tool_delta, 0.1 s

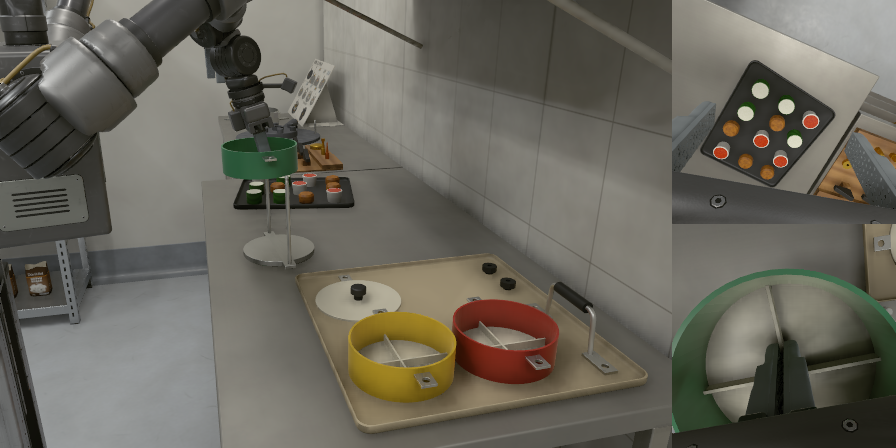R -139 279 1132, 24 97 7, 33 -1 -94, 3. L -304 149 1490, 0 100 0, -38 0 92, 110. Base. Camera 484, 0 35 94, 100 0 0

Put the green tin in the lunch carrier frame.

R492498525500500500498 L499499500500500500500 B500500500
